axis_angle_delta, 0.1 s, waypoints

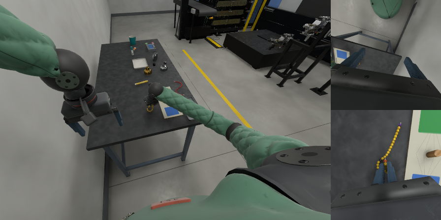R 776 -154 913, 43 8 -90, 23 -97 3, 9. L 436 89 1210, 0 0 -100, 0 100 0, 110. Camera 136 -28 1566, 63 -23 -75, -34 -94 0

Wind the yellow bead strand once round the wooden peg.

right position: 4.0 -2.3 11.1; rotation: -0.30 -0.20 0.93 13.1; gripper: 0.7
left position: 0.0 0.0 0.0; rotation: -0.66 -0.75 0.00 0.1
